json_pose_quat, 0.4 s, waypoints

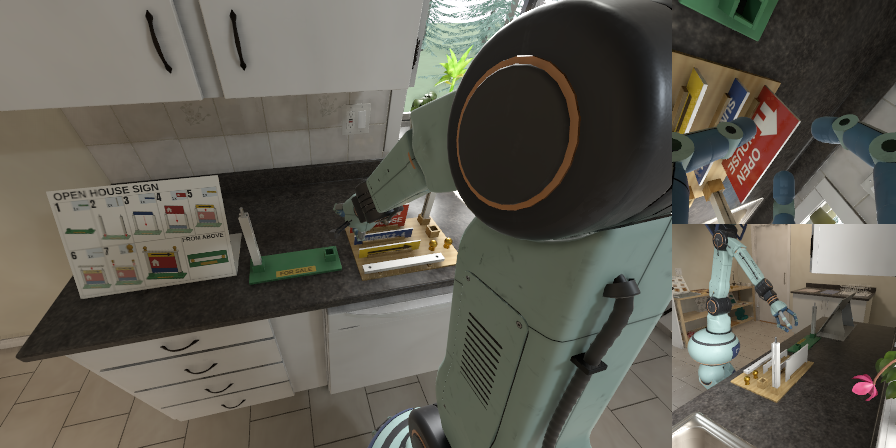R 451 -214 171, 60 -31 -74, 67 -31 67, 49, tips 0 -32 147, 28 16 147, -28 16 147. Base. Head -37 41. Camera 39 159 634, 60 -45 -66, -60 -80 0
{"arm": {"position": [0.451, -0.214, 0.171], "rotation": [0.312, 0.789, 0.496, 0.184], "gripper": 0.049, "thumb": [0.000, -0.032, 0.147], "index": [0.028, 0.016, 0.147], "middle": [-0.028, 0.016, 0.147]}, "base": [0.000, 0.000, 0.000], "head": [-0.645, 0.720]}

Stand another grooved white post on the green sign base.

{"arm": {"position": [0.406, -0.367, 0.172], "rotation": [0.321, 0.781, 0.494, 0.209], "index": [0.029, 0.016, 0.146]}, "head": [-0.643, 0.720]}
